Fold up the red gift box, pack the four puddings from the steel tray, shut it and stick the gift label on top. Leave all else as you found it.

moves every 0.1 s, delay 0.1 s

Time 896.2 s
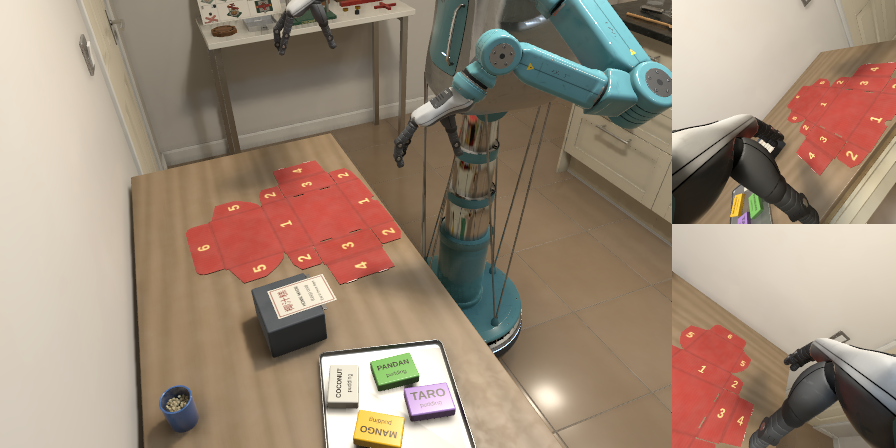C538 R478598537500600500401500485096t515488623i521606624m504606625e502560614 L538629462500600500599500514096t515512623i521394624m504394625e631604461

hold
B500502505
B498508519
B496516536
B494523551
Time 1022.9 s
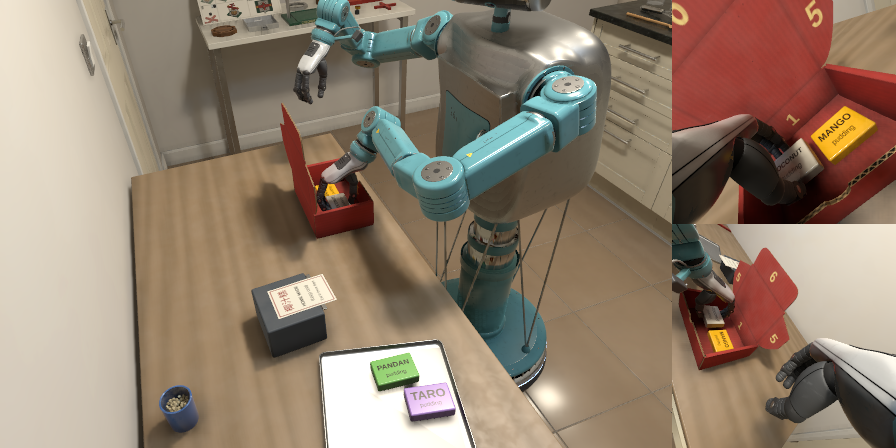C538 R478643569500600500429500430026t515526625i521568626m504568625e518639639 L492684500499600498595501531045t515484625i521425625m504424625e541634439

L500507500t500497500i500502500m500501500
L500503500t500501500i500499500m500499500
Lt500501500i500499500m500498500
Lt500502500i500498500m500498500
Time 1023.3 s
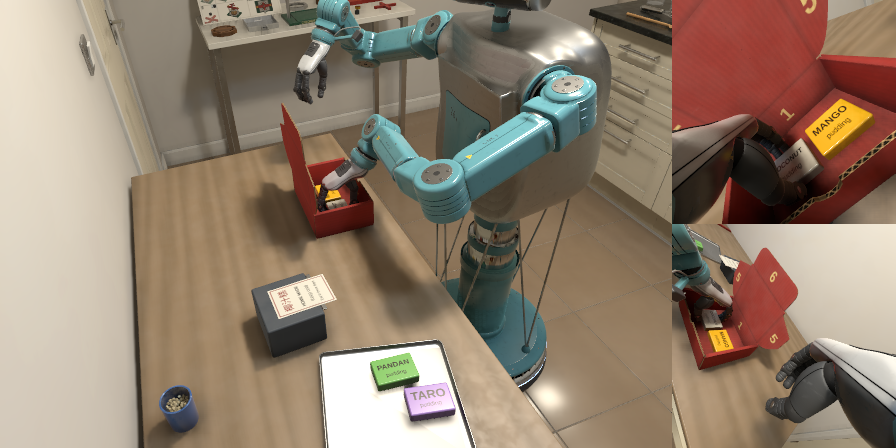C538 R478643569500600500429500430026t515526625i521568626m504568625e518639639 L491687500499600499595502531048t515486625i521423625m504423625e541635440

Lt500502500i500498500m500497500
Lt500505500i500494500m500495500
Lt500504500
Lt500502500
L501489500
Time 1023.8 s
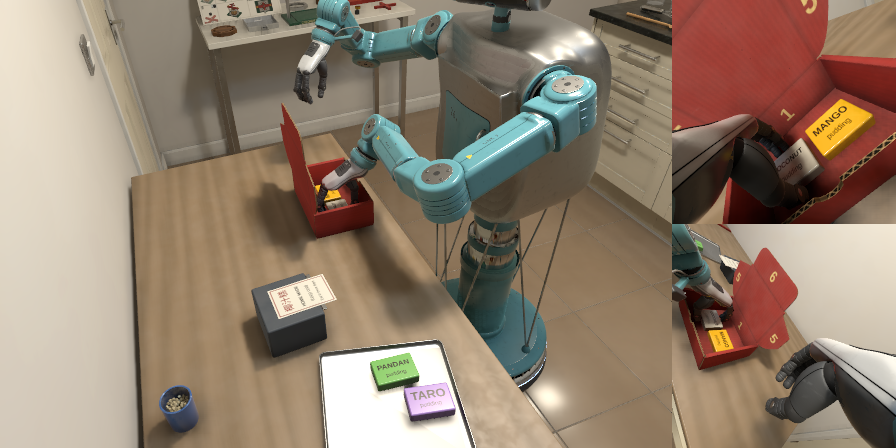C538 R478643569500600500429500430026t515526625i521568626m504568625e518639639 L491687500499600499595502531057t515490625i521418625m504418625e541635439

L501470501
L503456498t500505500i500494500m500494500
L505452493t500510500i500489500m500489500e498474491
L511460479t500512500i500488500m500487500e507476479
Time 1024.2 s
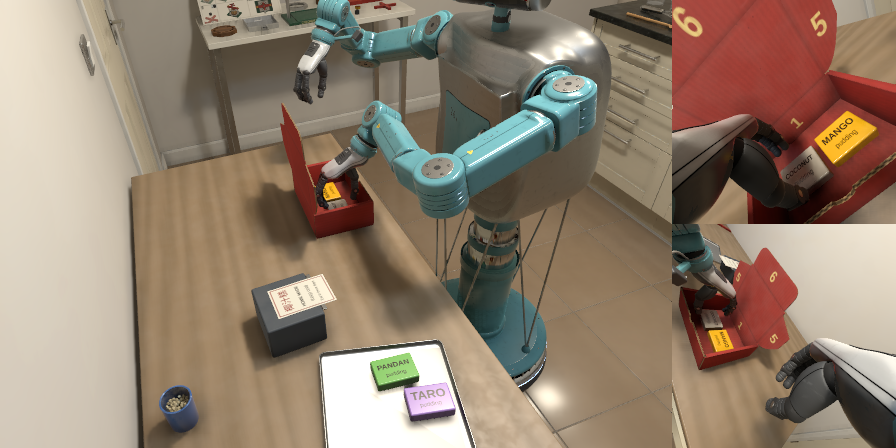C538 R478643569500600500429500430026t515526625i521568626m504568625e518639639 L492679500499600499595502531059t515491625i521417625m504417625e540631439

L518472462i500492500e522483464
L523484448e536491454
L524492443500501499500e545494452
L522497441e551496455
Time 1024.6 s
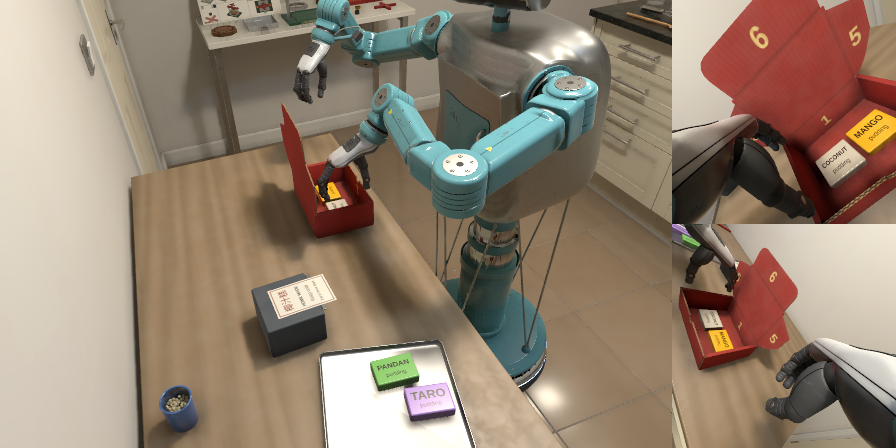C538 R478643569500600500429500430026t515526625i521568626m504568625e518639639 L498664485498600499595502531084t515503625i521403626m504403625e548623425

L519499440500501499500e556496459
L517500439500501500500e560495465
L516502439500501500500e561495472
L514503438500502499500e559494479
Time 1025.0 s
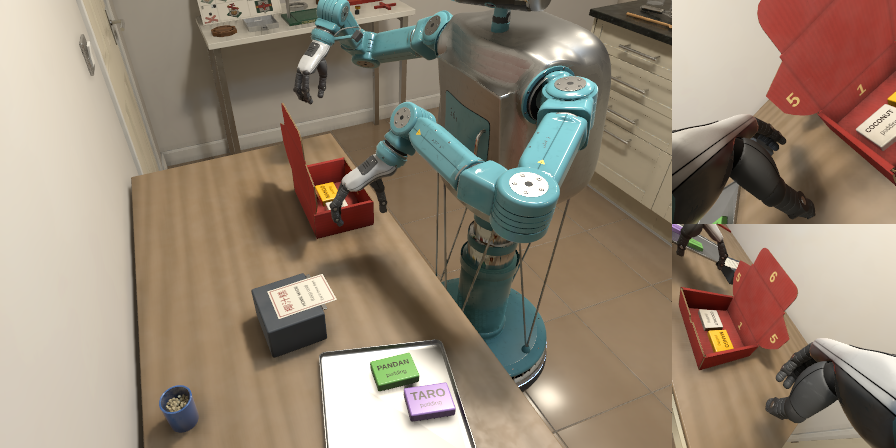C538 R478643569500600500429500430026t515526625i521568626m504568625e518639639 L505663460499600499596501530085t515503625i521403626m504403625e570621407

L512505438e555494485
L511507438500501500500
L511508438500501500500
L511508437
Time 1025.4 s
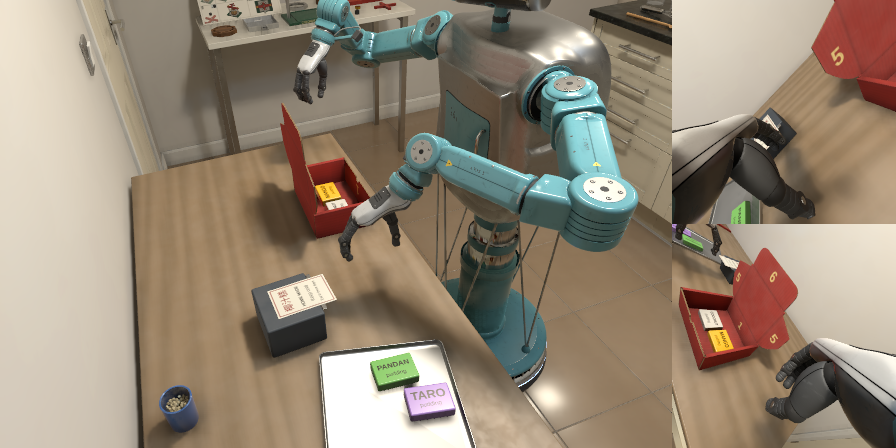C538 R478643569500600500429500430026t515526625i521568626m504568625e518639639 L509665434499600499596501527085t515503625i521403626m504403625e593619399

L510507438500501500500
L510508438500502500500
L510508438
L510508438499501499500
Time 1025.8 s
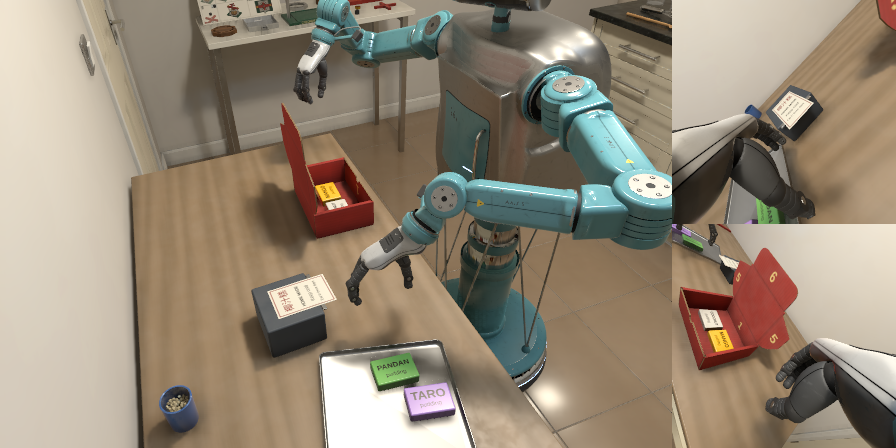C538 R478643569500600500429500430026t515526625i521568626m504568625e518639639 L512668408500600500597500525085t515503625i521403626m504403625e607618397

L510508438499502499500
L508506451
L504503475
hold
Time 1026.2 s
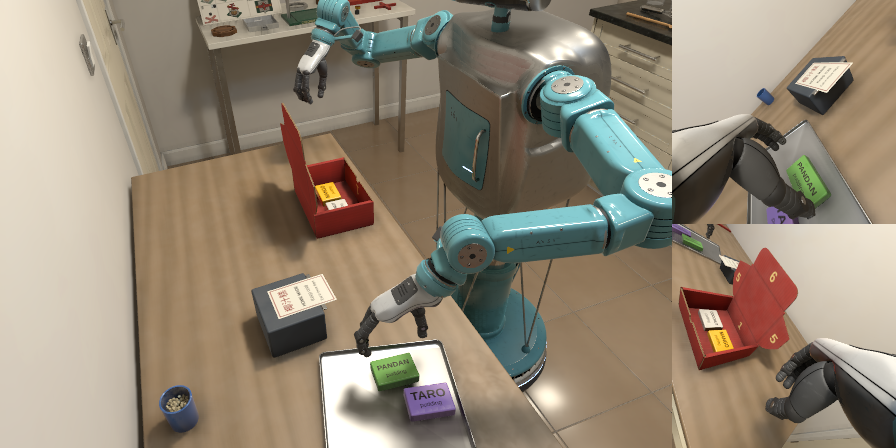C538 R478643569500600500429500430026t515526625i521568626m504568625e518639639 L515672383501600500597499523085t515503625i521403626m504403625e610618398

hold
L500500501
L500502500
L500513501500502501500
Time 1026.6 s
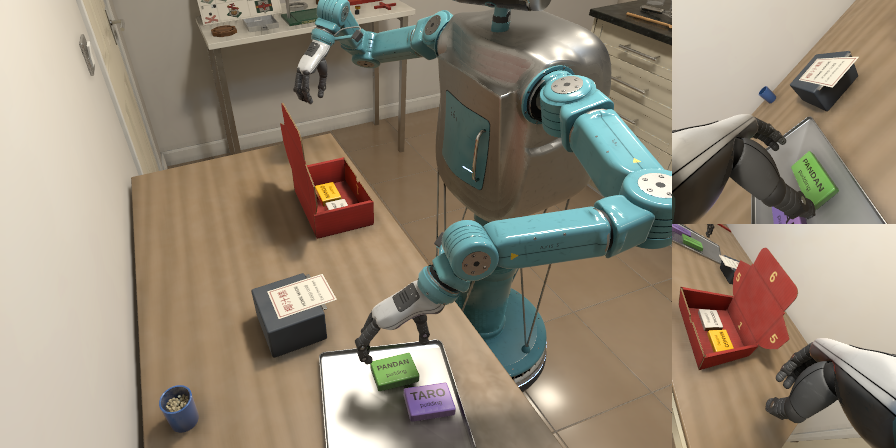C538 R478643569500600500429500430026t515526625i521568626m504568625e518639639 L515672382500600499597500523085t515503625i521403626m504403625e610618398

L500524501500503502500
L500528501500503502500
L500526500t500499500i500502500m500503500
L500521500t500496500i500505500m500505500
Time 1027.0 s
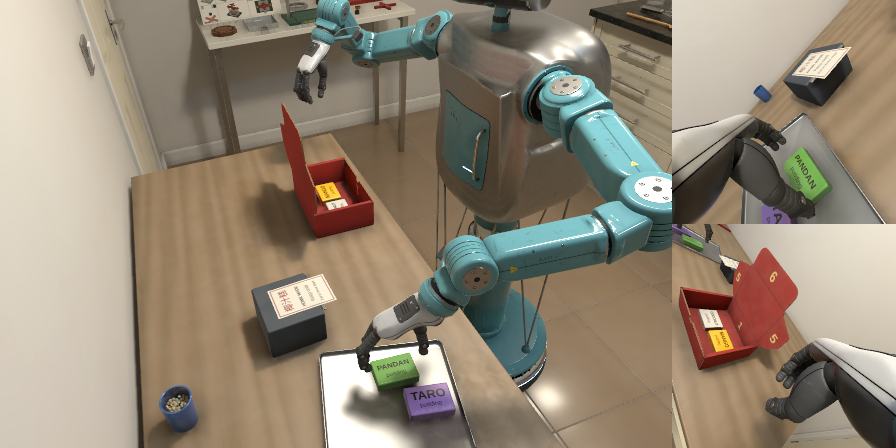C538 R478643569500600500429500430026t515526625i521568626m504568625e518639639 L515679382499600499598502520085t515503625i521403626m504403625e610620398

L500516500m500505500e497501500
L500510500t500497500i500504500m500505500
L500505500t500497500i500504500m500505500
L500503501t500497500i500504500m500505500
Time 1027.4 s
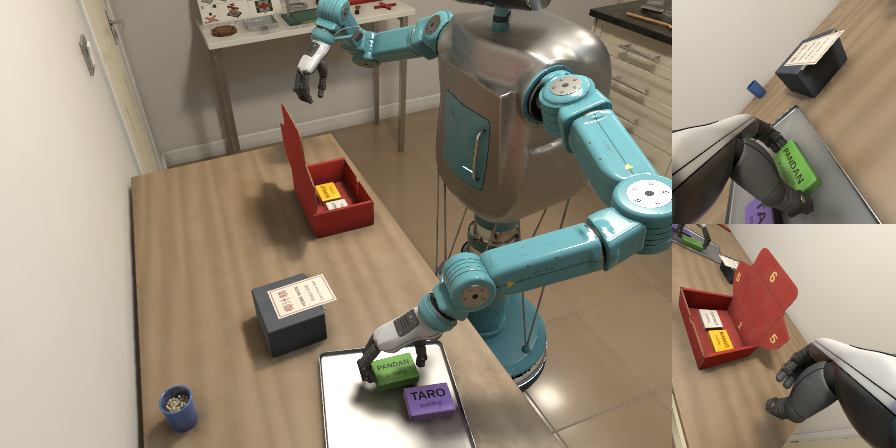C538 R478643569500600500429500430026t515526625i521568626m504568625e518639639 L515686382498600499598502520076t515499625i521408626m504408625e608621398

Lt500497500i500505500m500505500
Lt500499500i500501500m500501500
Lt500495500i500502500m500501500
Lt501490501i500504501m500502500
Lt501489501i500506501
Lt501489500i500507500m500505500
hold
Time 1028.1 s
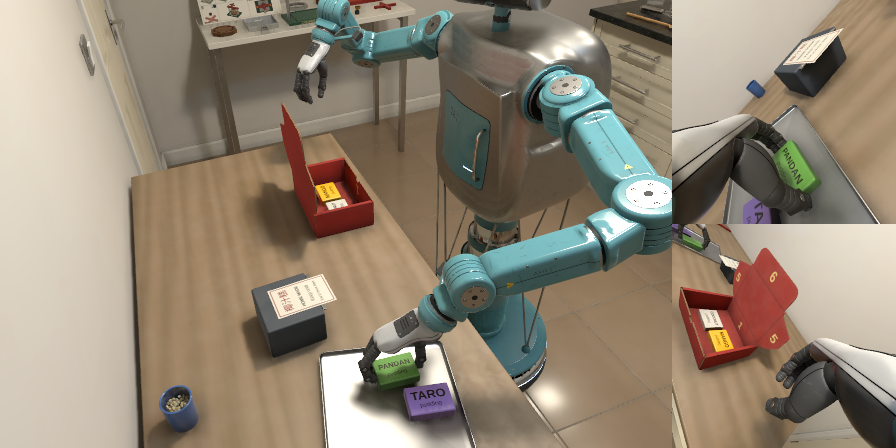C538 R478643569500600500429500430026t515526625i521568626m504568625e518639639 L515687382498600499598502520070t515496625i521412626m504412625e608621398

hold
L500480500
L499460502
L498450511
L496456524501499500500
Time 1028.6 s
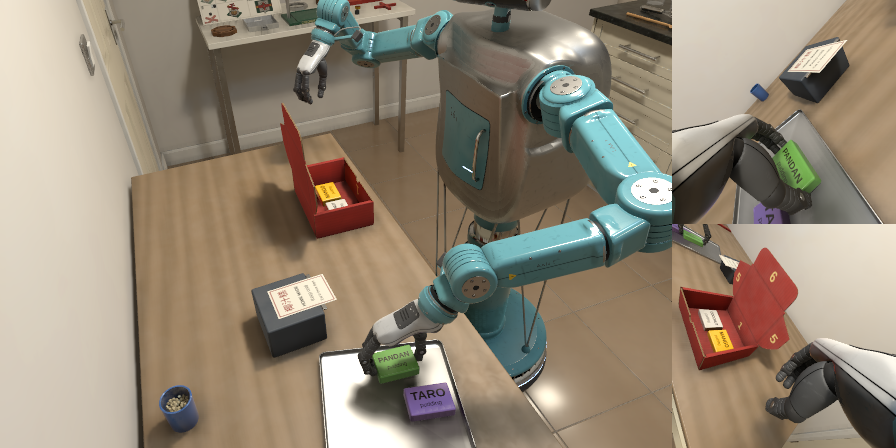C538 R478643569500600500429500430026t515526625i521568626m504568625e518639639 L515679383498600499598502520067t515496625i521413626m504413625e610619398

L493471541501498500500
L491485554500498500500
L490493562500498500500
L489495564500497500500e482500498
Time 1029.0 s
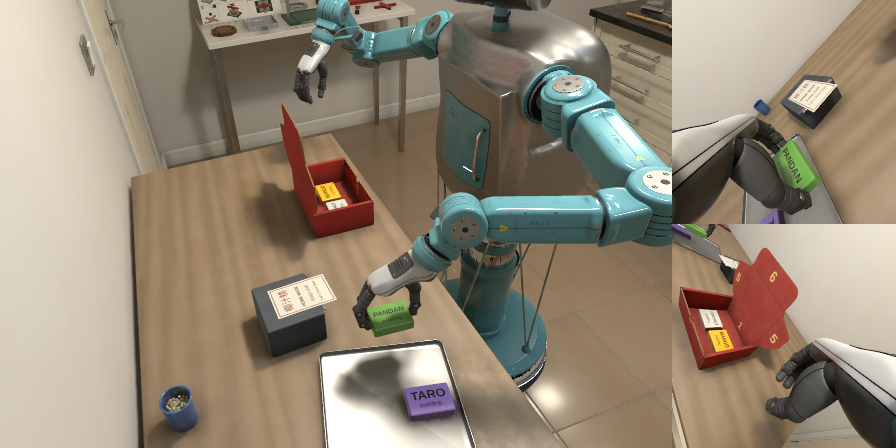C538 R478643569500600500429500430026t515526625i521568626m504568625e518639639 L513667398498600499598502522067t516495625i521413626m504413625e610617398

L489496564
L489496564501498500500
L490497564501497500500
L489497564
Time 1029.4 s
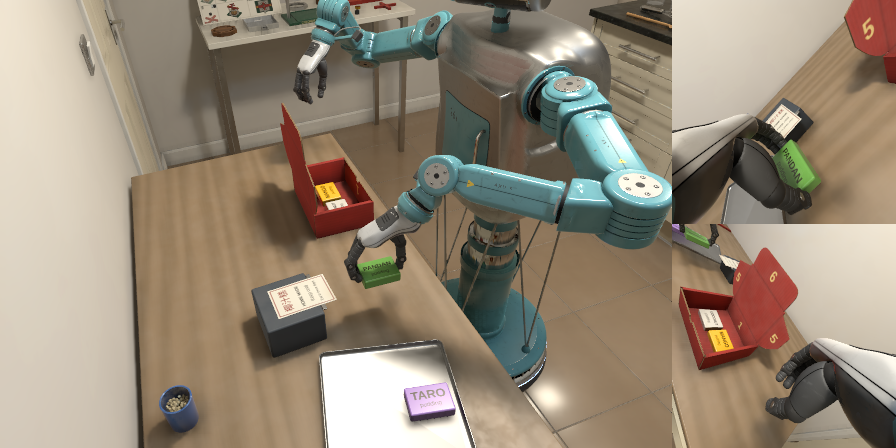C538 R478643569500600500429500430026t515526625i521568626m504568625e518639639 L510665425498600499597502525067t516495625i521413626m504413625e600618398

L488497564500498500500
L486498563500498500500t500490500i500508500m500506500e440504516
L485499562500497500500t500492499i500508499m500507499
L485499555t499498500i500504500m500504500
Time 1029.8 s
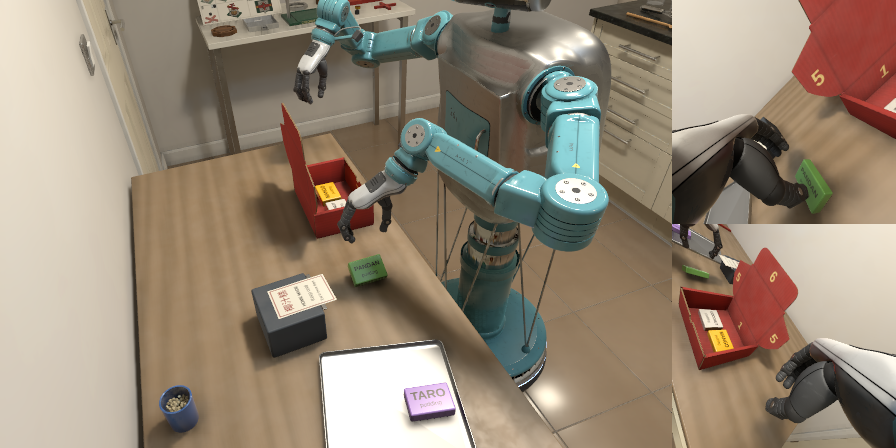C538 R478643569500600500428500430026t515526625i521568626m504568625e517639639 L506663452498600499596502528053t516486625i521419626m504417625e578621403

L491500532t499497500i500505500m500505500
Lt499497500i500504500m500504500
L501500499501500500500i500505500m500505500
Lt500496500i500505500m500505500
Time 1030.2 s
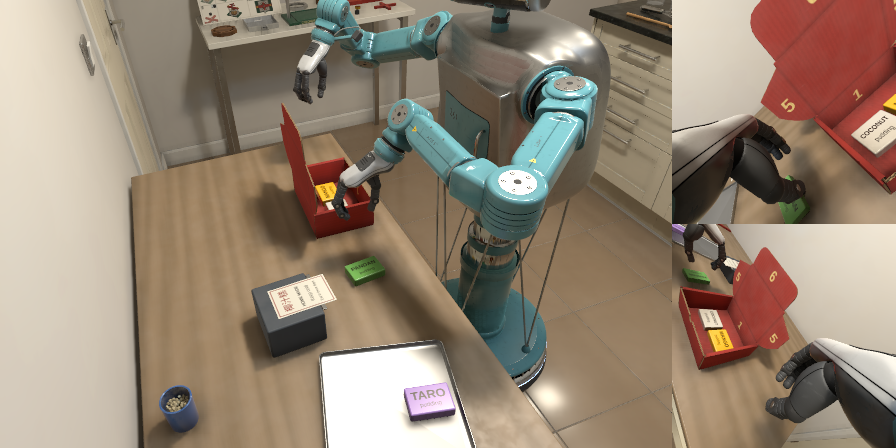C538 R478643570500600500429500430026t515526625i521568626m504568625e517639639 L503663467498600499595502530041t515481624i521426625m504424625e564622410

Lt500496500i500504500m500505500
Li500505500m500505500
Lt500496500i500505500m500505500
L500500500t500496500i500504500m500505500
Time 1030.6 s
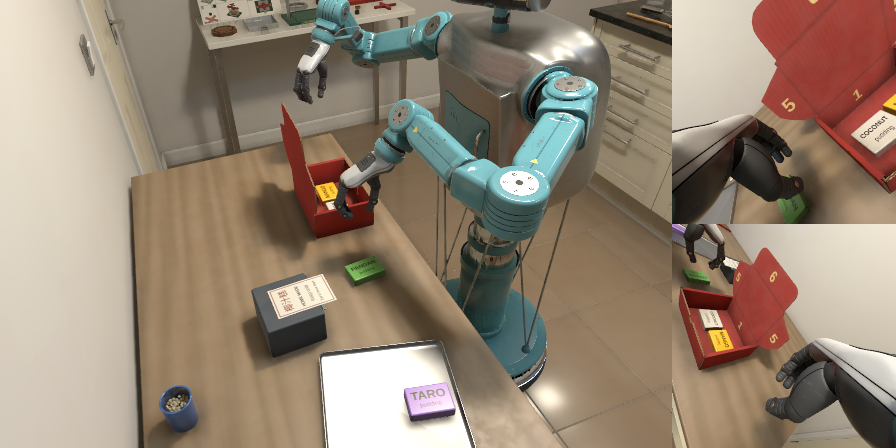C538 R478643569500600500429500430026t515526625i521568626m504568625e518639639 L503663467498600500595502530031t515477624i521432625m504430625e564622410

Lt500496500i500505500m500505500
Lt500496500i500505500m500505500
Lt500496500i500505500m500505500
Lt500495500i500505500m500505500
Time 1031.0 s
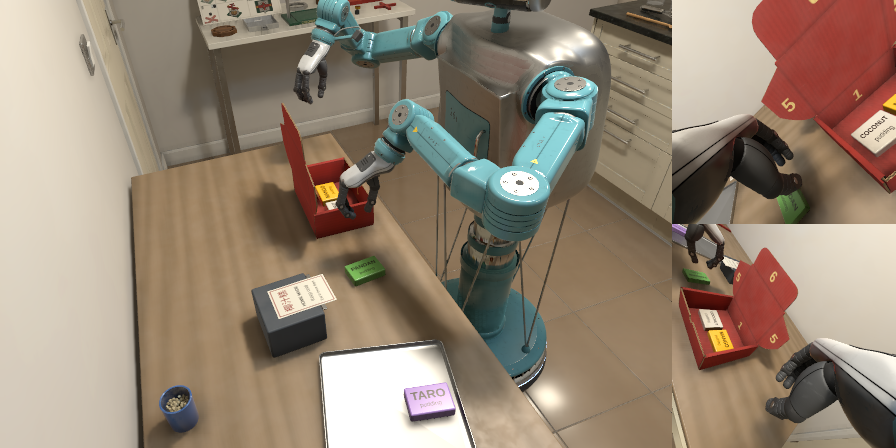C538 R478643569500600500429500430026t515526625i521568626m504568625e518639639 L503663467498600500595502530021t515473624i521438625m504436625e564622410

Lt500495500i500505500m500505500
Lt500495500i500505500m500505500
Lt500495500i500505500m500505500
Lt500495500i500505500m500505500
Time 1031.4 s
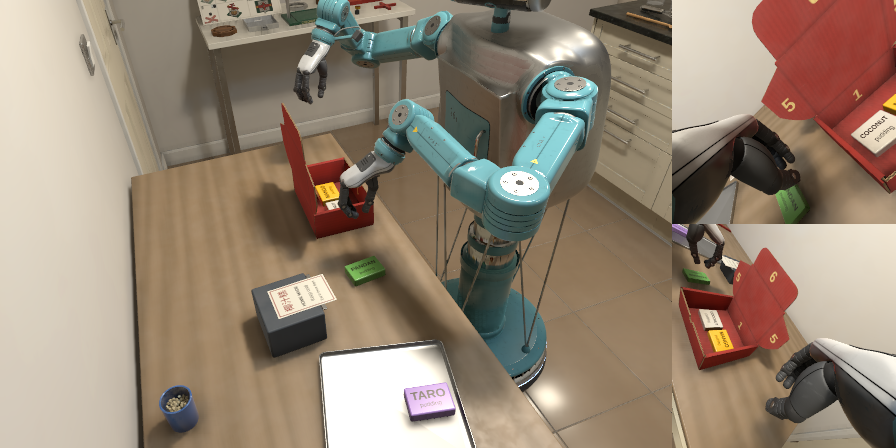C538 R478643569500600500429500430026t515526625i521568626m504568625e518639639 L503663467498600500595502530009t515467624i521444626m504442625e564622410

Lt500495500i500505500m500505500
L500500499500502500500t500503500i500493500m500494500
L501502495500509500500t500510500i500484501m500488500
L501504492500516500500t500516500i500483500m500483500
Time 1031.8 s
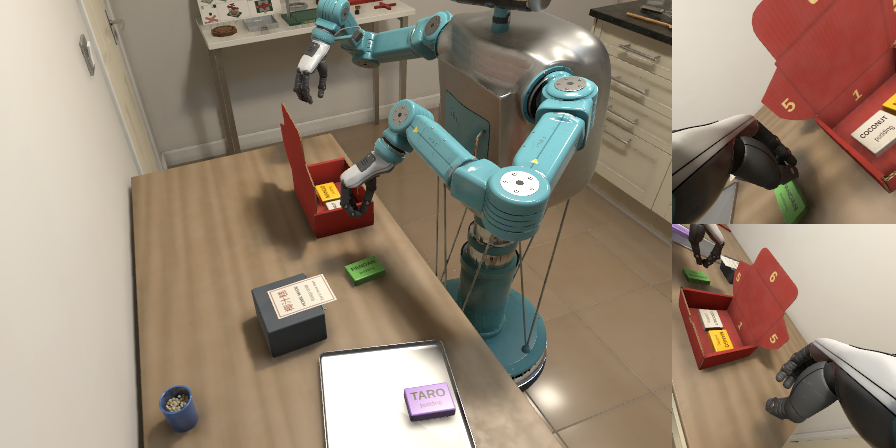C538 R478643569500600500429500430026t515526625i521568626m504568625e518639639 L503663467498600500595502530000t516462625i521448626m504447625e564622410

L501505491500520500500t500518500i500484499m500483500
L501505491500520500500t500519500i500482499m500485500
L501504491500520500500t500515500i500483500m500484500
L501504490500520500500
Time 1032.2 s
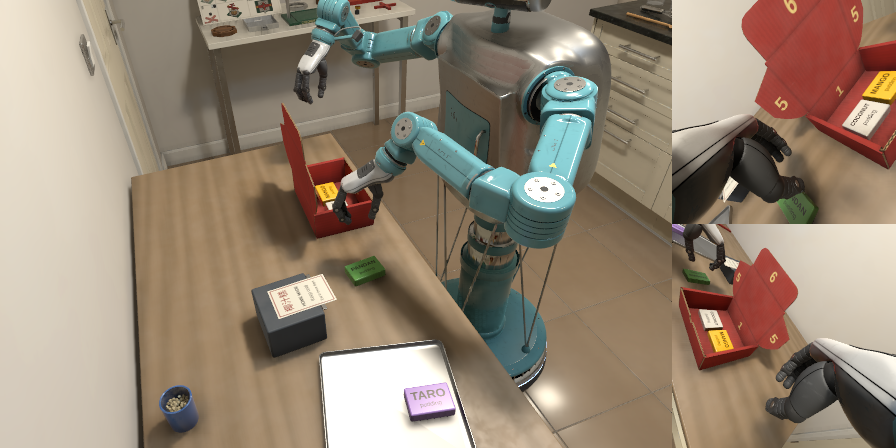C538 R478643569500600500429500430026t515526625i521568626m504568625e518639639 L503665463498600500600502504041t515482625i521426626m504425625e573622405

L501504490500520499500i500495500
L501505490500520499500
L501505491500520500500
L501505491500520500500
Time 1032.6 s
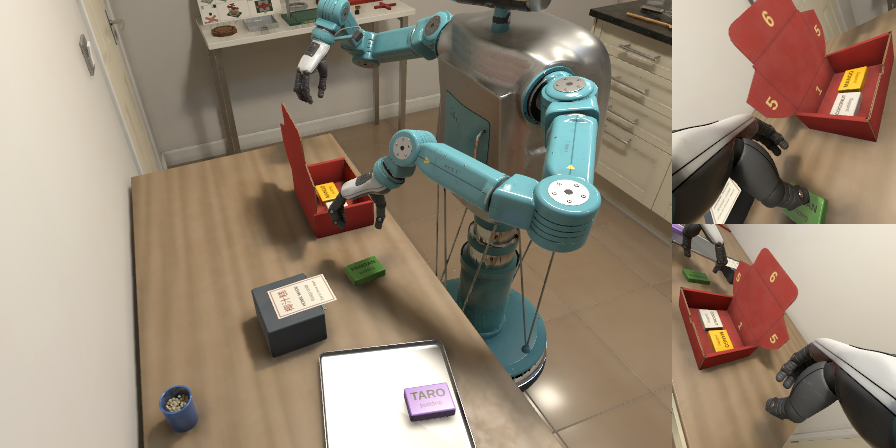C538 R478643569500600500429500430026t515526625i521568626m504568625e518639639 L504667460499600500598501479061t515491625i521415626m504415625e580622402

L501504491500520500500
L501504491500520500500
L501504491499520500500e502497499
L501505491499520500500
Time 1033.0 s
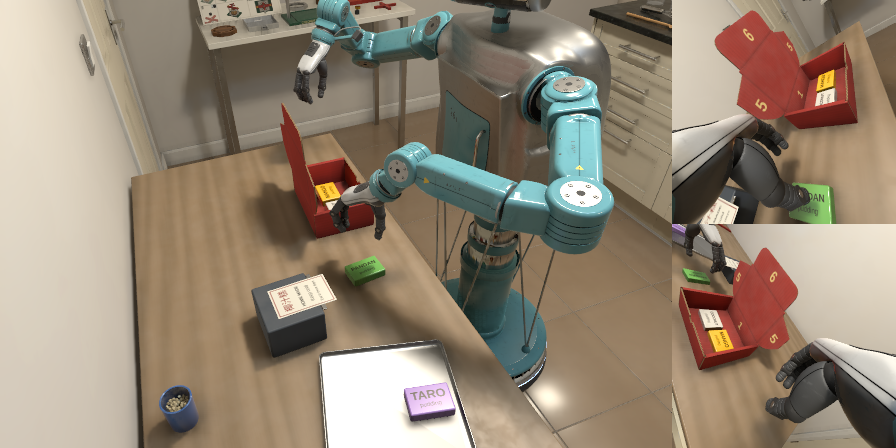C538 R478643569500600500429500430026t515526625i521568626m504568625e518639639 L504669455499600501586501449062t515492625i521414626m504415625e584622401

L501505491500520500500
L501505491500520499500
L501504491499520499500
L501504491499520500500
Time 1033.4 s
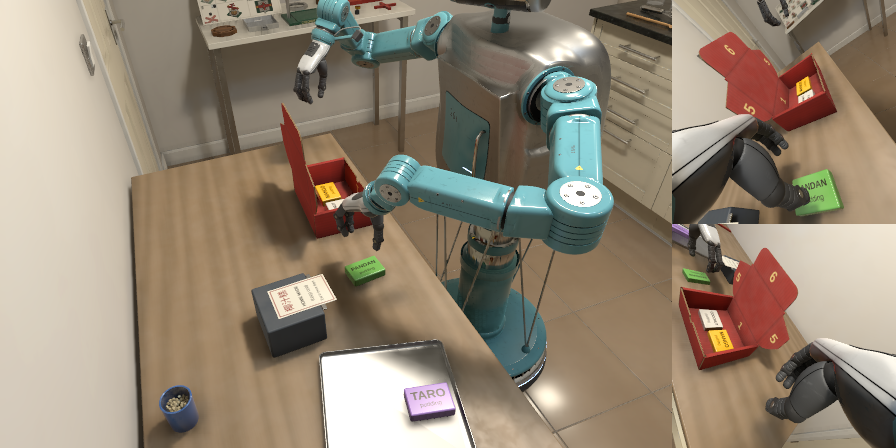C538 R478643569500600500429500430026t515526625i521568626m504568625e517639639 L504671451500600501568501427062t515492625i521414626m504415625e583622401

L501505491500520500500
L501505492500518500500
L500502495500511500500
hold
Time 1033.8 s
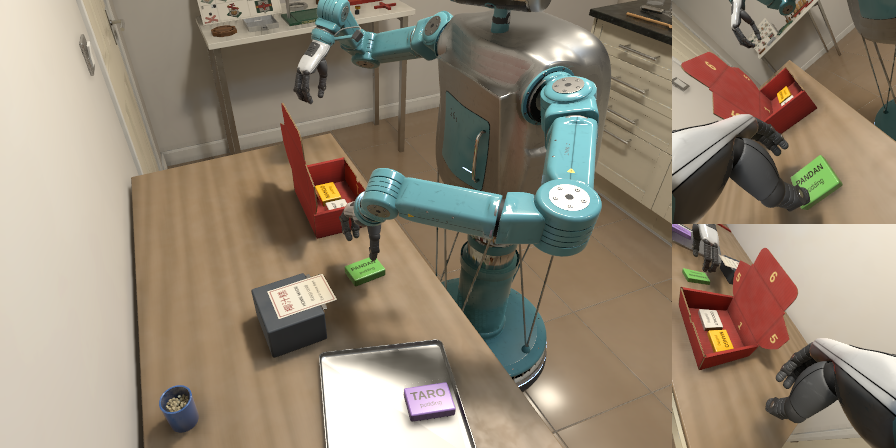C538 R478643569500600500429500430026t515526625i521568626m504568625e517639639 L504672448500600501548501412062t515492625i521414626m504415625e580624402

hold
hold
hold
L501513499
L502526499500501500500
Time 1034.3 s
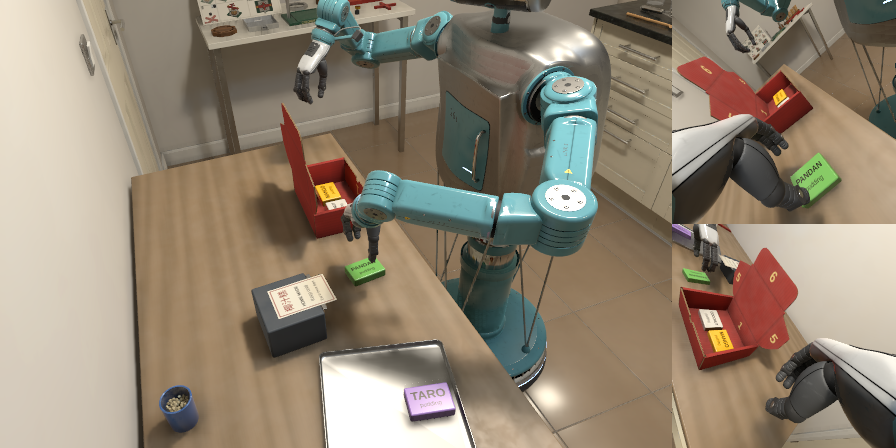C538 R478643569500600500429500430026t515526625i521568626m504568625e517639639 L504673447500600501542501409062t515492625i521414626m504415625e579624403

L502531499
L501526500t500497500i500501500m500503500e500508502
L500521500t500495500i500504500m500505500e501504501
L500516500500500501500m500505500
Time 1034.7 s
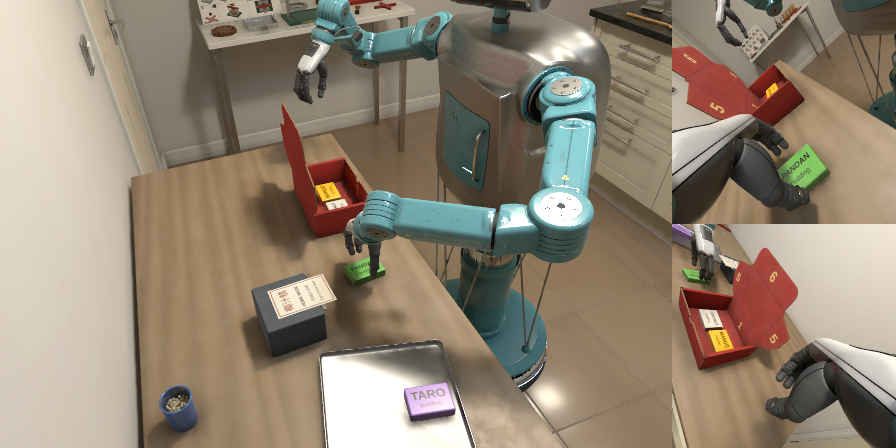C538 R478643569500600500429500430026t515526625i521568626m504568625e517639639 L505683447500600501541500409061t515491625i521414626m504415625e580629403

L500510500t500496500i500504500m500505500
L500505500t500496500i500504500m500505500
Li500505500m500505500
Lt499501500i500505500m501500500
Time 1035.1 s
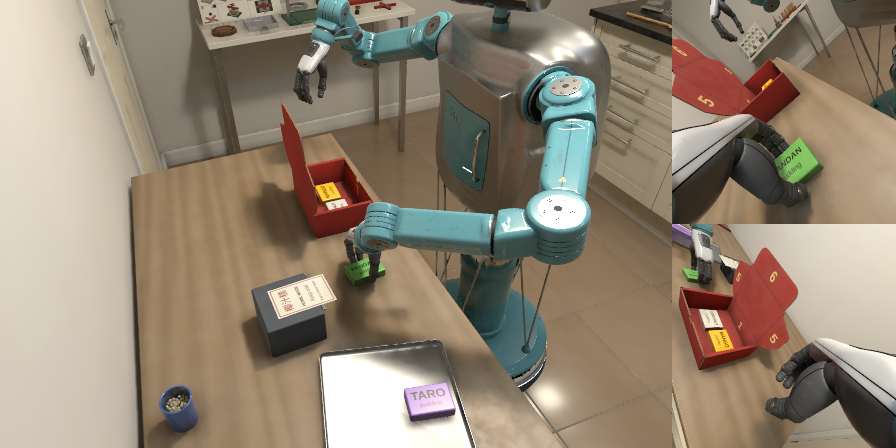C538 R478643569500600500429500430026t515526625i521568626m504568625e517639639 L505688447499600501541501409051t516486625i521419626m504421625e580630404

Li500505500m500499500
Lt500497500i500502500m500501500
Lt501492499i500503499m500503499
Lt501487498i500505499m500505499
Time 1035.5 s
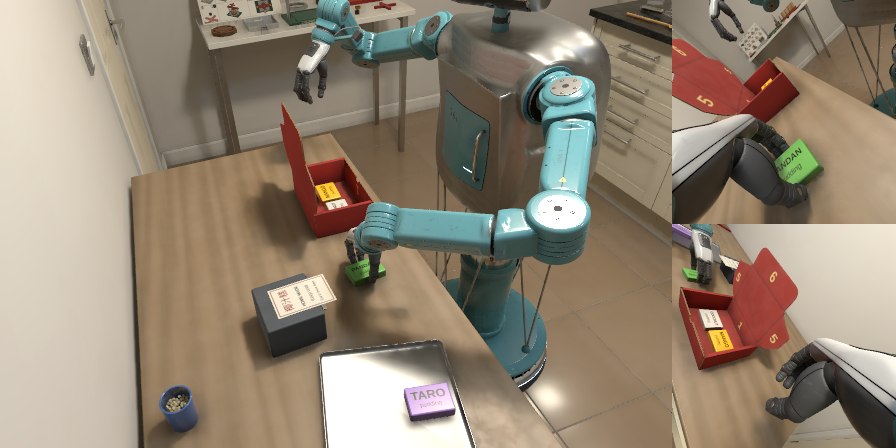C538 R478643569500600500429500430026t515526625i521568626m504568625e517639639 L505688447499600501541501409049t515487625i521423626m504422625e580630404

hold
Li499508499m500505499
hold
L500489500
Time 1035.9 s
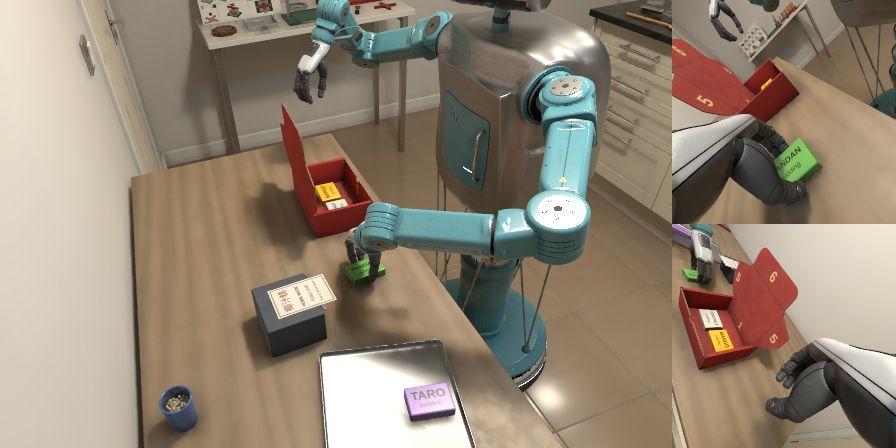C538 R478643569500600500429500430026t515526625i521568626m504568625e517639639 L505688447499600501541501409045t516484624i521423625m504423625e580630404

L500468500i500507499
L501451502500501500500
L503444504500503500500
L501453518500505500500
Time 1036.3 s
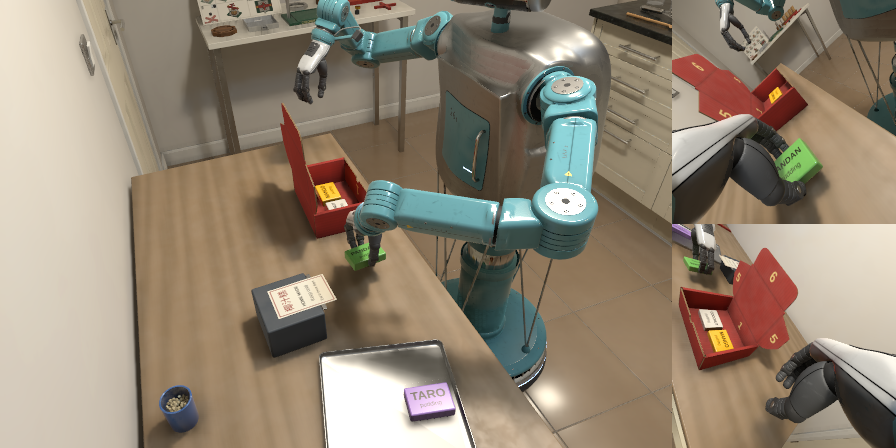C538 R478643569500600500429500430026t515526625i521568626m504568625e517639639 L505674448499600501540501408045t516484624i521424625m504424625e580626403

L494471541500506500500e478489506
L487488558501506499500e465495513
L483496564e460498518
L481500561500502500500e460500521
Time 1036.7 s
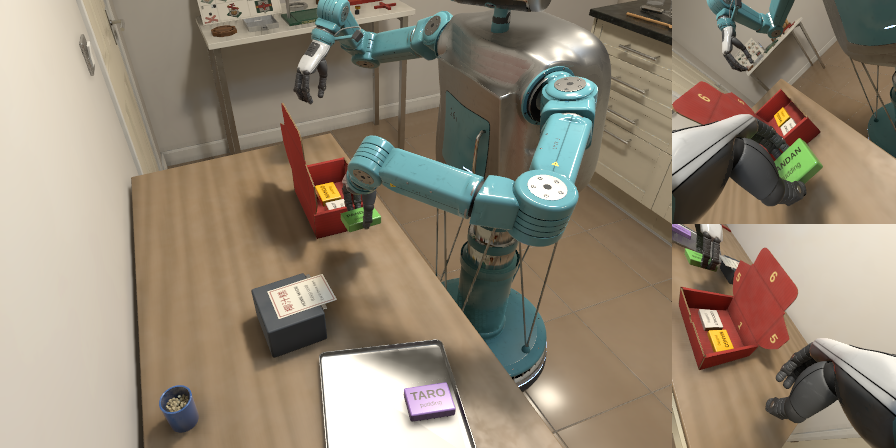C538 R478643569500600500428500430026t515526625i521568626m504568625e517639639 L504664462500600501533501406045t516484624i521424625m504424625e572621405

L481502556e461501524
L479503552e463501526
L478503549e465501528
L478504548e466500531
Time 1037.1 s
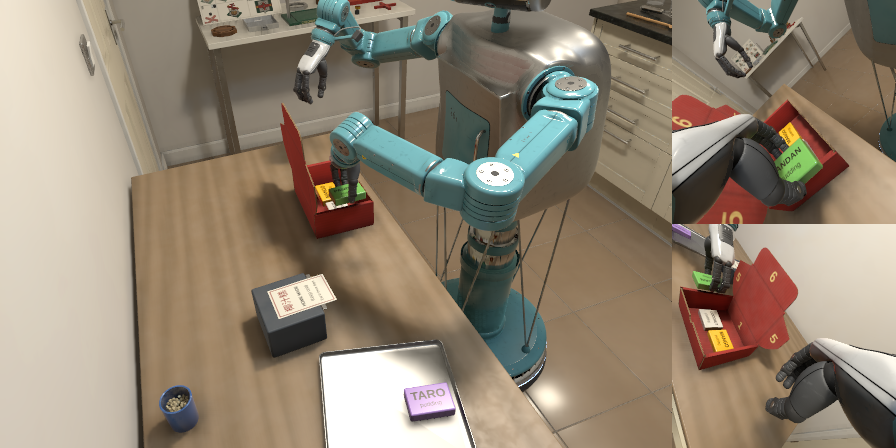C538 R478643569500600500429500430026t515526625i521568626m504568625e517639639 L496664489500600501532501405045t516484624i521424625m504424625e556621416

L479504547
L479504547
L479505547
L483503537
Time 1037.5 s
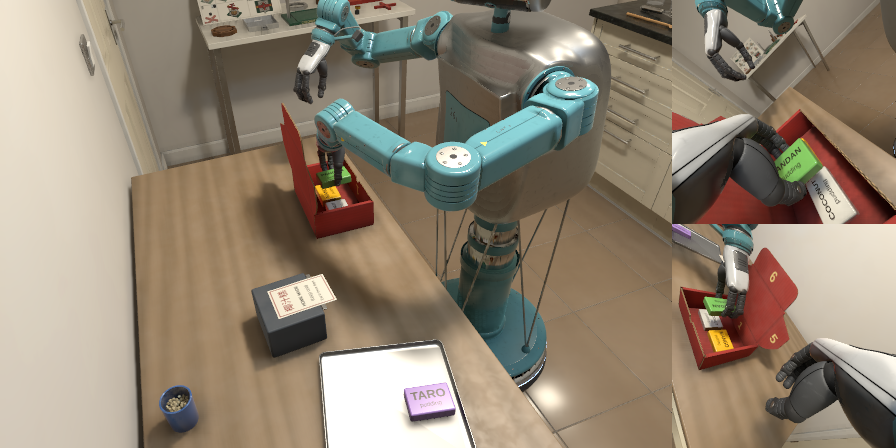C538 R478643569500600500429500430026t515526625i521568626m504568625e517639639 L488666509500600501532500405045t516484624i521424625m504424625e543622431

L491501519
hold
hold
hold
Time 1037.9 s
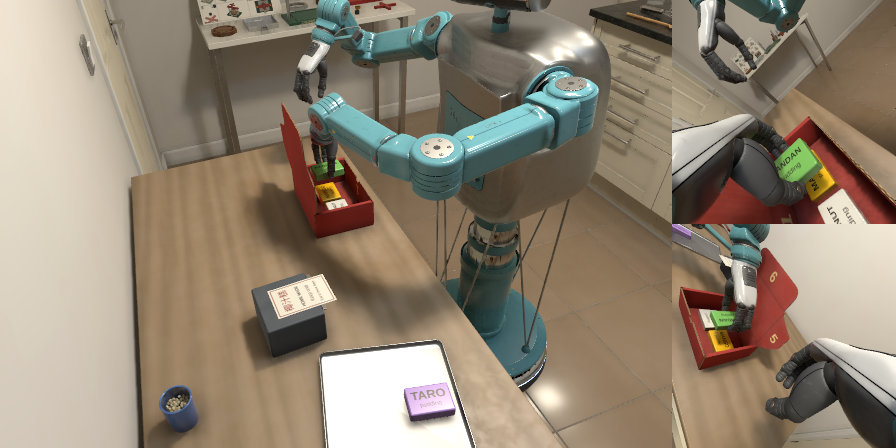C538 R478643569500600500429500430026t515526625i521568626m504568625e517639639 L485667517500600501532501405045t516484624i521424625m504424625e538622440

L500514500
L500527501e502512501
L501533500e502514501
L500529500
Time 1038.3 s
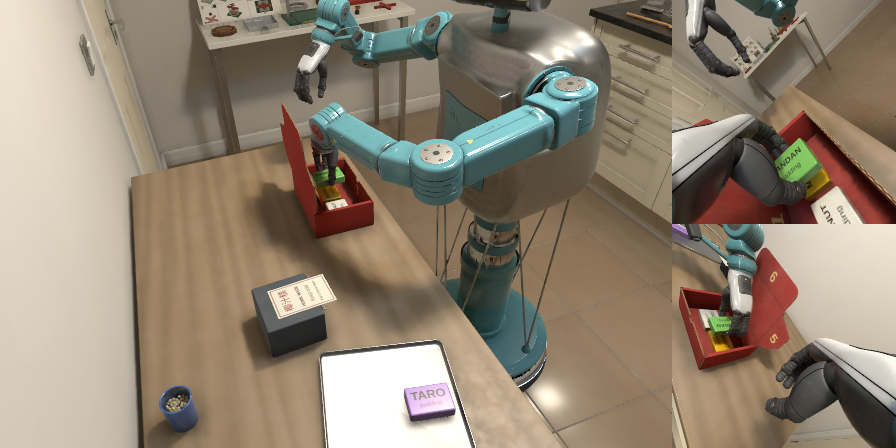C538 R478643569500600500429500430026t515526625i521568626m504568625e518639639 L485674517500600501532501405045t516484624i521424625m504424625e538625440

L500522500
L500513500t500493499i500505499m500503499
L500506500t500497500i500502500m500501500
L500503500t500501500i500499500m500499500
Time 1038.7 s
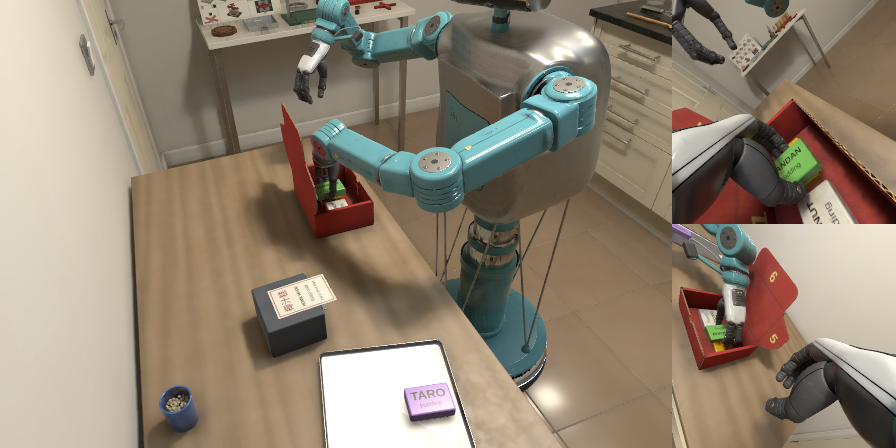C538 R478643569500600500429500430026t515526625i521568626m504568625e517639639 L485682517500600501532501405045t516484624i521424625m504424625e539630441

Lt500501500i500498500m500498500
Lt500501500i500498500m500498500
Lt500502500i500498500m500497500
Lt500505500i500494500m500495500
Li500495500
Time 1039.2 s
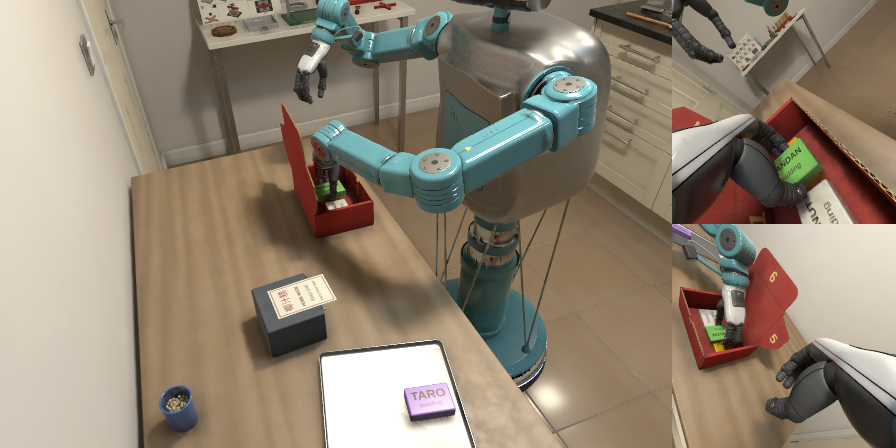C538 R478643569500600500429500430026t515526625i521568626m504568625e517639639 L485683517499600501532501405050t515487624i521421625m504421625e539630441

Lt500502500
L500496500
L501479500m500499500
L503461497500499500500t500502500i500498500m500497500
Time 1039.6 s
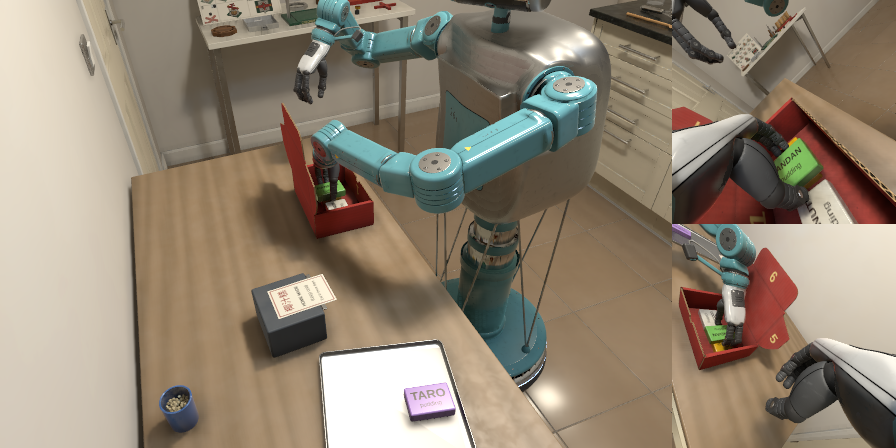C538 R478643569500600500429500430026t515526625i521568626m504568625e517639639 L485682517500600501532501405058t515490624i521417625m504417625e539630441

L509457485500492500500
L515464470500484500500e519474465
L521479454500477500500e532479454
L525491445501472499500e542487452
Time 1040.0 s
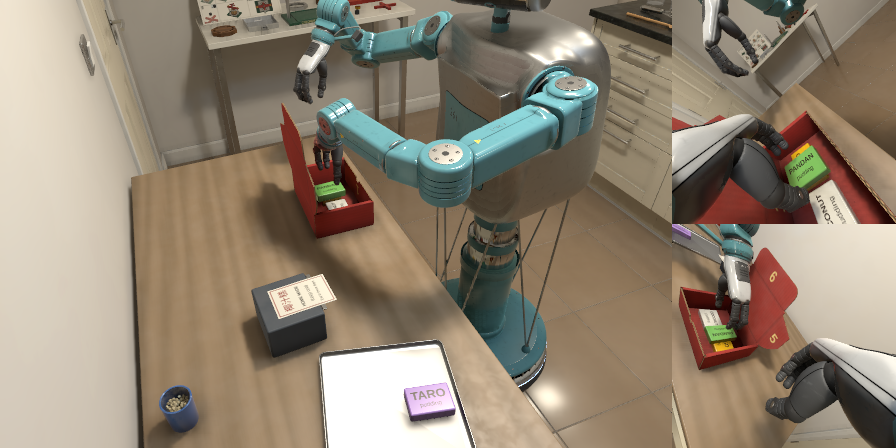C538 R478643570500600500429500430026t515526625i521568626m504568625e518639639 L487668513499600501539501408062t515492624i521415625m504415625e542621432

L526497441501469499500
L526498441500468499500
L524498443500468499500
L521499444500468499500
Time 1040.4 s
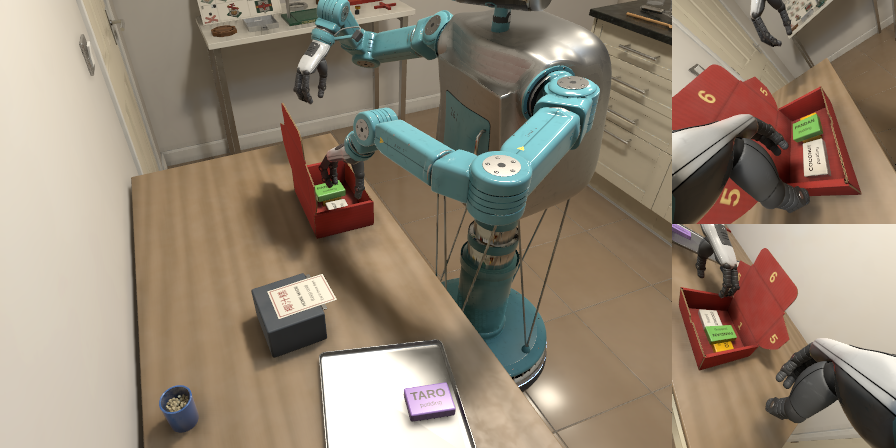C538 R478643569500600500429500430026t515526625i521568626m504568625e518639639 L497664486499600501576501435062t515492624i521415625m504414625e560617412

L518499447500468499500
L516500449500467499500e535496486
L514501450500467499500e532496489
L513501450500467499500e528498492
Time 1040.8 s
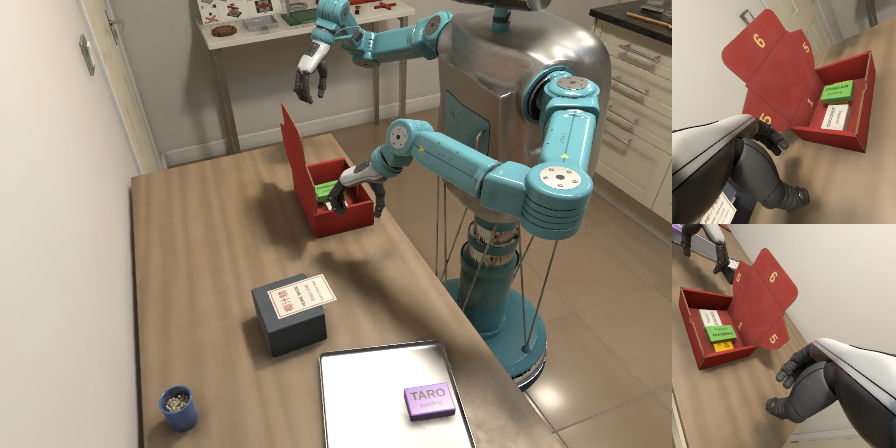C538 R478643569500600500429500430026t515526625i521568626m504568625e518639639 L504663463499600501597501477062t515492624i521415625m504414625e578616403

L514502449500467499500e526499494
L515504447500468500500
L516505445499468500500
L517505444499467499500
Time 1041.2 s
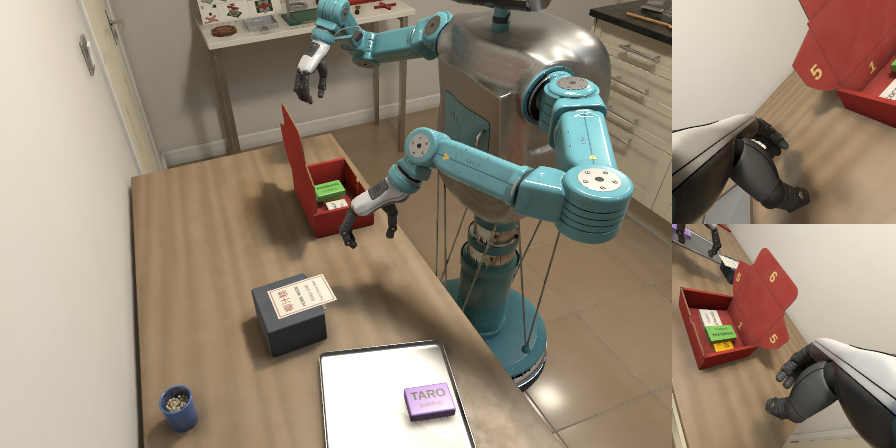C538 R478643569500600500429500430026t515526625i521568626m504568625e518639639 L509664444500600501598500518062t515492624i521415625m504414625e590616399

L517506444500467499500
L517506444500468499500
L517506444500468499500
L517506444499467500500e508498500
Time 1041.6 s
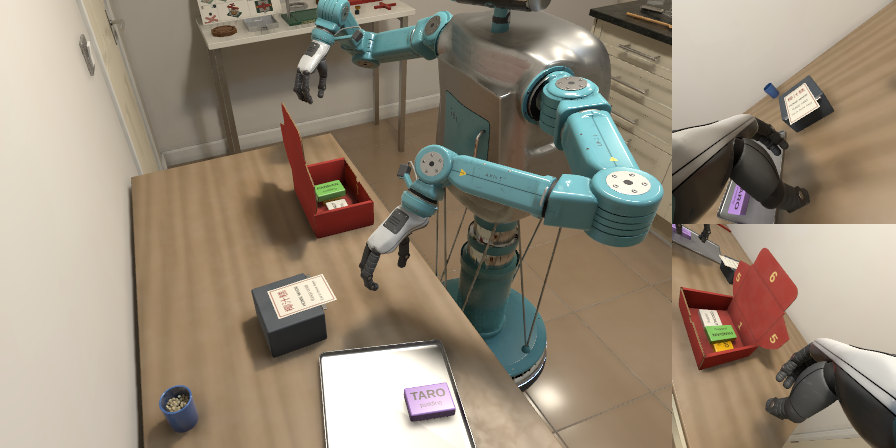C538 R478643569500600500429500430026t515526625i521568626m504568625e518639639 L514666421500600501579500561062t515492624i521415625m504414625e599617398

L517506444499467500500
L517506444499468500500
L517506444500468499500
L517506444500468499500
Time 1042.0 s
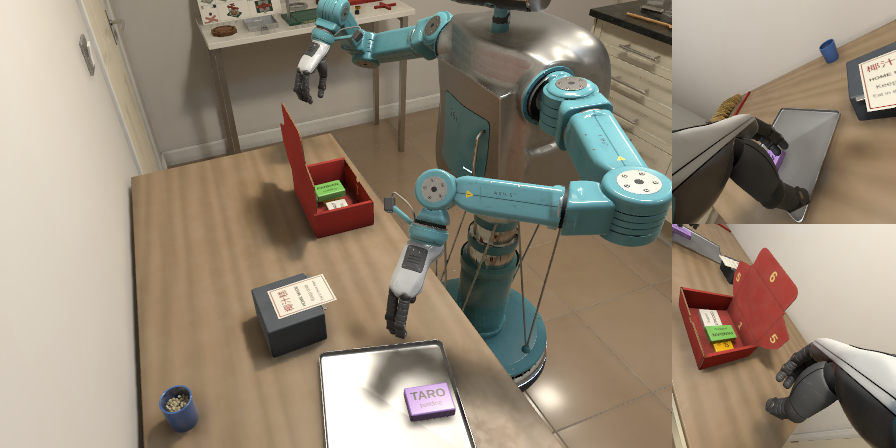C538 R478643569500600500429500430026t515526625i521568626m504568625e517639639 L521669394500600501537499593062t515492624i521415625m504414625e602616397

L516506444500468500500
L516506448499470500500
L510503468499480499500e488499500
L503501488
